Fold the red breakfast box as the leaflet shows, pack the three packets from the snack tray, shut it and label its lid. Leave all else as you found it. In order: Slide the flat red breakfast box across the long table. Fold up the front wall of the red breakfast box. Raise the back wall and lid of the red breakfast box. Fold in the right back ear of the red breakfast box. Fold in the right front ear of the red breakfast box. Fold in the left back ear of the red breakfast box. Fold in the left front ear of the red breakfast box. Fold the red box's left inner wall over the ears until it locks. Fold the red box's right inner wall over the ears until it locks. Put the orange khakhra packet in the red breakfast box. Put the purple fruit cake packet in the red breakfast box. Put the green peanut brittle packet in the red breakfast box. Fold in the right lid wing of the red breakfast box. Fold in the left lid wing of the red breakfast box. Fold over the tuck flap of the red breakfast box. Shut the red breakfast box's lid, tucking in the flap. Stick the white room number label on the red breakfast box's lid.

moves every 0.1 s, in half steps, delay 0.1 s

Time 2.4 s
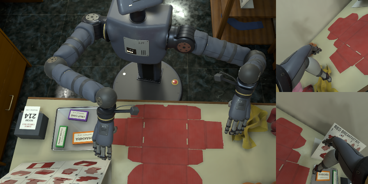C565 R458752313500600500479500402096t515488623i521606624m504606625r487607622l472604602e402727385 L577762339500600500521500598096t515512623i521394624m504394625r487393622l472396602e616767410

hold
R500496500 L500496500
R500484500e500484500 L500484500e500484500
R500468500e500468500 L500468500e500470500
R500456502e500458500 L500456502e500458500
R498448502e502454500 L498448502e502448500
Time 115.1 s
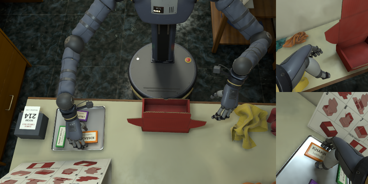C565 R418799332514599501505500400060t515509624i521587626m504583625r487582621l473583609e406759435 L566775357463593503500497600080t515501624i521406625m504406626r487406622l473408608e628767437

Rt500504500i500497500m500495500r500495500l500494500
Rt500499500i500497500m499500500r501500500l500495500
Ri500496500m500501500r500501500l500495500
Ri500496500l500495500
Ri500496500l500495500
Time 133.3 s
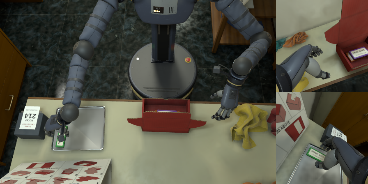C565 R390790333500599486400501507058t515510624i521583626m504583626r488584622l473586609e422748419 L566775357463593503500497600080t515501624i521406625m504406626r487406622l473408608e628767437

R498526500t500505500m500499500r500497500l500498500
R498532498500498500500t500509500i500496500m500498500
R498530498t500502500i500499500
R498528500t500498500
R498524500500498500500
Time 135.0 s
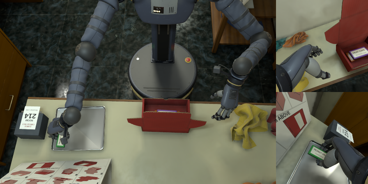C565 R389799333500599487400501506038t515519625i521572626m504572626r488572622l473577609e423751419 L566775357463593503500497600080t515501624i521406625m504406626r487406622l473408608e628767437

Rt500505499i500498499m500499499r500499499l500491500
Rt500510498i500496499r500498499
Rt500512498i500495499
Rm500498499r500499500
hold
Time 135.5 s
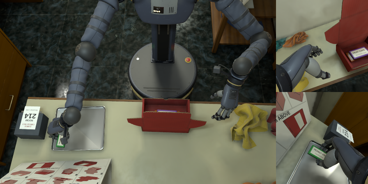C565 R389799333500599487400501506036t515519624i521571626m504571625r487570622l473568609e423751419 L566775357463593503500497600080t515501624i521406625m504406626r487406622l473408608e628767437

hold
R500476500m500498500
R504452502498498500500
R523440508498490500500
R549446519500480500500
R574462527500470500500e458524536
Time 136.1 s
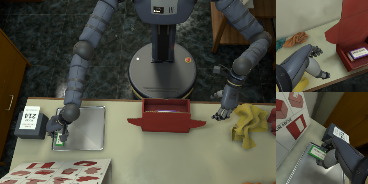C565 R391791333500599486400501503036t515520624i521571626m504571625r487570622l473567609e420751421 L566775357463593503500497600080t515501624i521406625m504406626r487406622l473408608e628767437

R589478534500464500500
R597486537502460500500
R599486537502460498500
R599486535500460498500
R599486535500460500500e488514517
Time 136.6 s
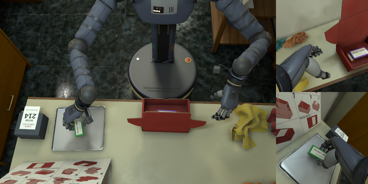C565 R415784342504599487405500470036t515520624i521571626m504571625r487570622l473567609e411758430 L566775357463593503500497600080t515501624i521406625m504406626r487406622l473408608e628767437

R599486535502460500500e493508509
R601486535502460498500
R601486535500458498500
R599484533500458498500
R599486533500460498500
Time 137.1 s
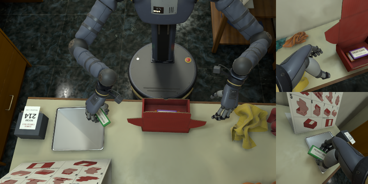C565 R442780352509599489423500437036t515520624i521571626m504571625r487570622l473567609e411762433 L566775357463593503500497600080t515501624i521406625m504406626r487406622l473408608e628767437

R600486531500462500500t499509499e519502486
R602488525500462500500e526500480
R603490517500464500500e534500475
R606494508502466498500
R604496500502468498500
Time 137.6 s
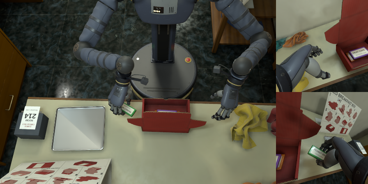C565 R470777360512599493450500413036t515519624i521571626m504571625r487570622l473567609e417763428 L566775357463593503500497600080t515501624i521406625m504406626r487406622l473408608e628767437

R605500496500468500500
R605500492498468500500
R605500492500470500500
R603502491500472498500e559490473
R593516491498474498500
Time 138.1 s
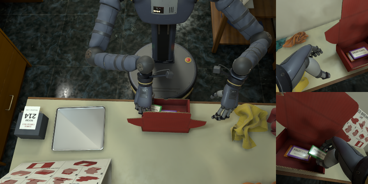C565 R499776358513599498478501402036t515519624i521571626m504571625r487570622l473567609e434763419 L566775357463593503500497600080t515501624i521406625m504406626r487406622l473408608e628767437

R577530491498478500500
R545548492500486500500
R514558495
R498550498
R498534500
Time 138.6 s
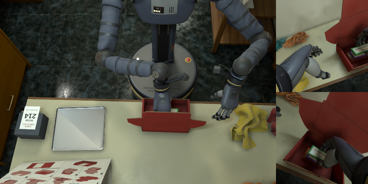C565 R516786356514599500495501400036t515519624i521571626m504571625r487570622l473567609e443765418 L566775357463593503500497600080t515501624i521406625m504406626r487406622l473408608e628767437

R498516500
hold
R500500500
hold
Rt500507499i499496499
Rt500502500i500499500m500499500r500499500
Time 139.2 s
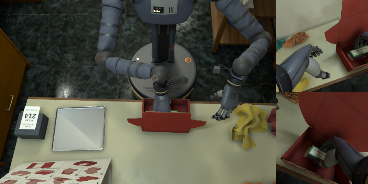C565 R516791356514599499494500400036t515519624i521571626m504571625r487570622l473567609e443767419 L566775357463593503500497600080t515501624i521406625m504406626r487406622l473408608e628767437

Rt500499500i500501500m500501500r500501500l500501500
Rt500498500i500502500m500502500r500503500l500503500
Rt500497500i500504500m500504500r500504500l500504500
Rt500496500i500504500m500505500r500505500l500505500
Rt500490500i500512500m500512500r500513500l500518500
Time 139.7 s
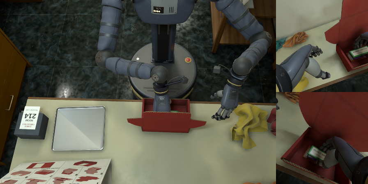C565 R516791356514599499494500400042t515517625i521574626m504574626r487573622l473570609e443767419 L566775357463593503500497600080t515501624i521406625m504406626r487406622l473408608e628767437

Rt500483500i500519500m500518500r500519500l499523498
Ri500517500m500517500l500520497
Rr500510499
hold
hold
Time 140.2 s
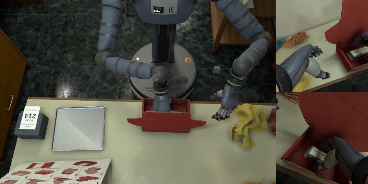C565 R516791356514599499494500400079t515499625i521594626m504594626r487593622l473594607e443767419 L566775357463593503500497600080t515501624i521406625m504406626r487406622l473408608e628767437

R500496502
R499476506500500496500
R495452510499500492500
R479432514499500486500e470482497
R459428514500500482500 L496500502
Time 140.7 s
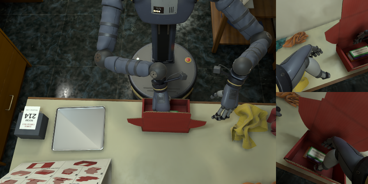C565 R515784358518598499494500400080t515499625i521594626m504595626r487595621l473594607e442766419 L566775357462593503500497600080t515501624i521406625m504406626r487406622l473408608e628767437

R429450508498500476500 L474502500
R405478501498500474500 L450506497500498500500
R392490496499500472500 L424508497
R390490496499500472500 L408510496
R392492496499500472500 L412514496
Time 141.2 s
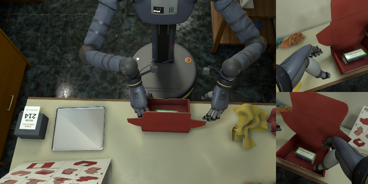C565 R493774358541591497494500400080t515499625i521594626m504595626r487595621l473594607e422768428 L554776357462593503499496600080t515501624i521406625m504406626r487406622l473408608e623769432

R394492496499500472500 L428516497
R394492496498500474500 L460524500
R401490489500500474500 L488530501
R431494464500500482500 L502532502
R467498439499500490500 L506528501
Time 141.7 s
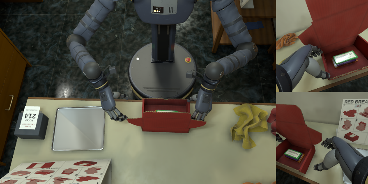C565 R466771356562578497494500400080t515499625i521594626m504595626r487595621l473594607e404770446 L541782356462593502499497600080t515501624i522407625m504406626r487406622l473408608e613774428

R507500444 L506536501i499499500
R533502467e523494470 L504544502
R545504492 L502546504t496498500i497498500
R545502512
R530504541 Lt493498500
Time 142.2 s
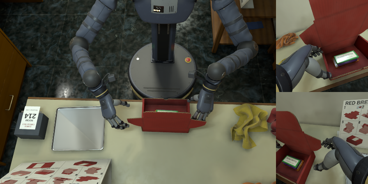C565 R471770348564576496495500400080t515499625i521594626m504595626r487595621l473594607e409768440 L542782356461592502499498600081t520502624i522405625m504406626r487406622l473408608e614774429

R519504560 L498544504t491498500i497500500
R526504563498500500500i500499500 Lt490497500
R545504556496500500500 Lt489497500
R567506538494504499500i500497500m500499500 Lt488496500i499501500
R581508517494508501500i500496501 Lt488490501i501501500
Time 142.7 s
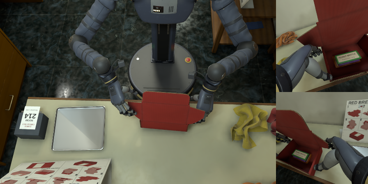C565 R480770364564576492493496400083t515499625i521597625m504596625r487595621l473594607e406772447 L542783357461592505500494600089t519510623i519405625m504406626r487406622l473408608e613774429

R583510492490514501500 Lt494487502i502502500m500501499
R577510473486516501500i500498500m500498500 Lt496480503i501505501m500502500
R568512458486518503500i500500499 Lt497473503i500508501m500504500
R555512449486516505500 Li500507501
R541514446489512505500 Lt497475503
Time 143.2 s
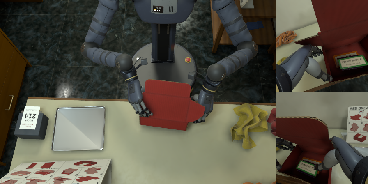C565 R498771359561575474479484404080t515499625i521593625m504594625r487595621l473594607e420780441 L542784357462592506500493600085t518510623i520411626m504409625r487406622l473408608e613774429

R530518453496508504500 Lt497479502i501502500m500500499
R519518488502500502500m500501500 Lt497484502i503501500m500498500
R504518526510492503500e479496506 Lt496488501i504500500
R480514544514486503500 Lt496489501i504499500m500497500
R458508542516484503500 L490532499t496490501i502498500
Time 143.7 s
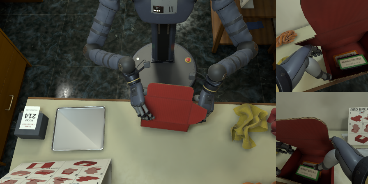C565 R499771358562574476480485403080t515499625i521594625m504595625r487595621l473594607e423780439 L543783357462592507499493600083t519507623i520411626m504409625r487406622l473408608e613774428

R437502526514482501500 L492518497t496490502i500497500
R427502509514484503500 L494498495i500498500
R444508495513490511500m500499500 L501480494492498501500t494491501i500497499m500499500
R471512485512498521500i500500501 L515466493491500507500t494494500
R499520484511502529500 L547462490492502517500t498500499
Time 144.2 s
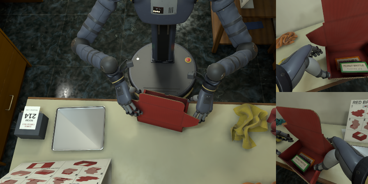C565 R484773362560580494493498400080t515499625i521594625m504595625r487595621l473594607e409774444 L542781356461592505499495600077t515499625i521407625m504407625r487406622l473408608e613774427

R513522485509506531500 L573468489496504526500t500502500
R517522488507506529500 L581474487497506530500
R513518489506506525500 L578476487497506530500t501501500
R507512495505504514500 L561478490498504524500
L545484492498502518500
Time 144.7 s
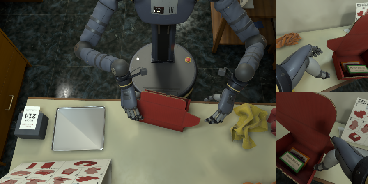C565 R486778359539592498488503401080t515499625i521594626m504594625r487595621l473594607e415769434 L560772353440580504505499600080t515501624i521406625m504406625r487406622l473408608e624772437

R500502500 L522494496
hold
L500500500500500500500
hold
R498500500
R488498503
R475494506
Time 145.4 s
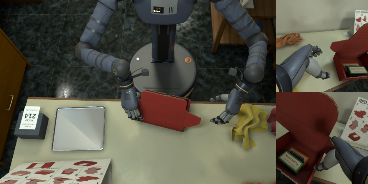C565 R486778359538592499488504401080t515499625i521594626m504594625r487595621l473594607e416769433 L564770352436577504505500600080t515501624i521406625m504406625r487406622l473408608e626772439

R467490507 L498500500
R465488509
R459490512498506498500
R450492518497516494500
R440492523495524489500
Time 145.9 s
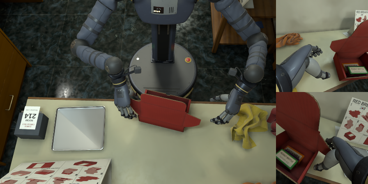C565 R477776361539592497486503401080t515499625i521594626m504594625r487595621l473594607e410767437 L564771352436577504505499600080t515501624i521406625m504406625r487406622l473408608e626772439

R435494528493526487500
R440498537489526489500
R451502550484524495500e448500580 L498502504498500500500
R483512573476512504500 L483504514490502495500
R520518588469498513500 L463508527481506492500
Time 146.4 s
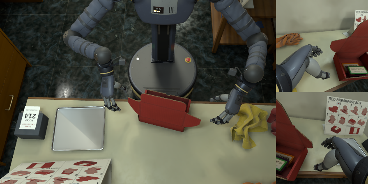C565 R462774370544587479463496407080t515499625i521594626m504594625r487595621l473594607e397769455 L563771352436577503505500600080t515501624i521406625m504406625r487406622l473408608e626772440

R555518575468490517500 L444512543471510489500
R580514548470490517500 L431516552465512485500
R595508515476494516500 L425518553461512484500
R601502491483496512500 L425520553459512484500
R598502483487496511500e588546436 L434526542465510487500
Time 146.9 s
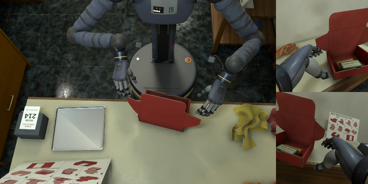C565 R477778385534584457470466411080t515499625i521594626m504594625r487595621l473594607e402780462 L548774363445582486515526595080t515501624i521406625m504406625r487406622l473408608e625779447

R586508482489496511500e575530449 L447532525475508490500
R552520479491496507500e544518476 L467534505486506495500
R516530477 L485532489
R498522482 L494520483
R493508485 L495506484500498500500
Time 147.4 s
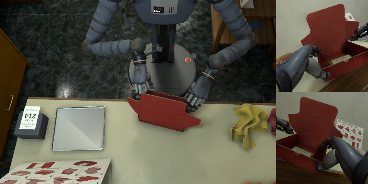C565 R494782379529582451476456413080t515499625i521594626m504594625r487595621l473594607e418788452 L537782367450582473524543587080t515501624i521406625m504406625r487406622l473408608e620787452

R495500488 L499500490
R497498488500496500500 L501500494500496500500
R497500486500492500500t500501500 L500500498500492500500
R495502484500490500500 L498500500500490500500
R494500481500490500500 L498500500500488500500
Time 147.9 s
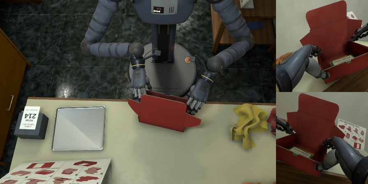C565 R494783375530582452479456413081t515498625i521594626m504594625r487595621l473594607e416786452 L536783365451582471521543588080t515501624i521406625m504406625r487406622l473408608e617788451

R494500479500488500500 L498498498500488500500
R494500477500486500500 L498500498500488500500
R494500477500486500500t501502500 L498500500500486500500
R494500477500488500500 L498500500500488500500
R496498482500490498500 L498500500500490500500
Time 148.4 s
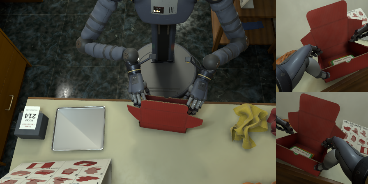C565 R492783370536582456489457411081t515499624i521594626m504594625r487595621l473594607e411782451 L536783364455582466511543590080t515501624i521406625m504406625r487406622l473408608e612793452

R497498486500494498500 L500500498500492500500
R499500492498496500500t500501500 L500500500500494500500
hold
R500496500 L498496502
R500480504e495488491 L500482504
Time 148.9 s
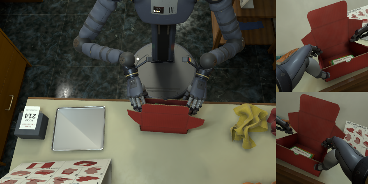C565 R492783366539582457495456410080t515500624i521594626m504594625r487595621l473594607e409779451 L536783364457582463505543590080t515501624i521406625m504406625r487406622l473408608e608795453

R499464508502500498500 L501466508
R487458511506498497500t499500500 L503458506506500499500
R469458507511496491500 L506462501516498497500
R440472500522496484500t500499500 L509480487530496497500
R416486492530494477500 L512500477541494496500
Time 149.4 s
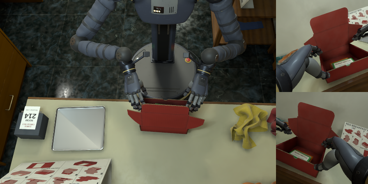C565 R489774368542582462494460408079t515500624i521594626m504594625r487595621l473594607e405774449 L537775365458584467504538592080t515501624i521406625m504406625r487406622l473408608e608792446

R409494490535492473500 L513506473543494496500
R413494490533494473500 L512506475541494496500
R430494494526496478500 L512504481535496495500
R452496496518496484500 L509504487524498496500
R478498498511498491500 L507502493512498499500
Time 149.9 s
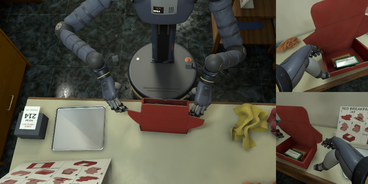C565 R467772367561578487493488401080t515499624i521594626m504594625r487595621l473594607e390759458 L540776360462592498500502600080t515501624i521406625m504406625r487406622l473408608e603783430

R494498499
L500500500
hold
L496500500500500498500
L478500494499504486500
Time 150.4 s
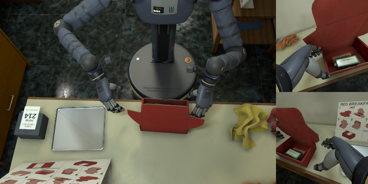C565 R464771367564576491494493400080t515499624i521594626m504594625r487595621l473594607e389758459 L541777360462593503499497600080t515501624i521406625m504406625r487406622l473408608e602782428

L457500488498508474500
L435500484500512462500
L425502483500512454500
L437518488501510462500
R500500502 L456536494504508476500
